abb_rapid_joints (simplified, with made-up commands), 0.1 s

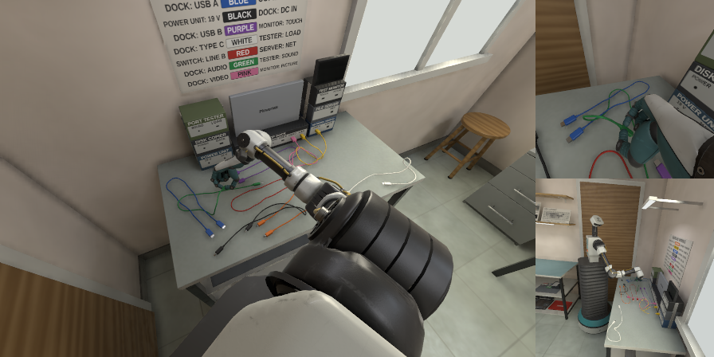R joints 13 37 87 77 -76 -18, 456 -322 866, -20 46 -87, 91 42 1, 0, tips 18 35 106, 19 56 108, 7 45 63, -10 43 56, -22 42 51. Torso joints 396. Base. Head -50 50. Camera 41 -73 1493, 40 -49 -78, -77 -64 0
MoveAbsJ [13.4,37.3,87.2,76.5,-76.4,-17.6], v10, fine, tool0;
g_MoveTo 0.1;
Set_thumb [18.2,35.3,106.3];
Set_index [18.8,55.8,108.1];
Set_middle [6.6,44.9,62.8];
Set_ring [-9.9,43.3,55.6];
Set_little [-21.9,42.0,50.6];
Set_torso [396.2];
Set_base [0.0,0.0,0.0];
Set_head [-50.4,50.2];

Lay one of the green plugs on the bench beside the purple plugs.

MoveAbsJ [13.5,37.8,86.3,77.6,-76.2,-18.5], v300, fine, tool0;
g_MoveTo 0.0;
Set_thumb [21.0,55.5,93.1];
Set_index [22.9,36.9,94.2];
Set_middle [6.6,45.0,62.8];
Set_ring [-10.0,43.5,55.4];
Set_little [-21.5,42.0,50.5];
Set_base [11.0,18.0,-0.1];
Set_head [-50.3,50.1];
